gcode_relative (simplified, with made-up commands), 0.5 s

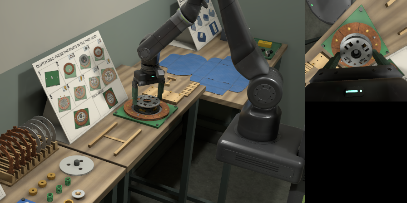R 497 8 58, 0 0 -100, 57 82 0, 100. Base. Camera -200 1625 939, 34 -82 -45, -91 -42 7

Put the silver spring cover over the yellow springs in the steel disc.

G91 G1 X0.3 Y-0.6 Z-6.4 A0.0 B0.0 C0.0 S90.4
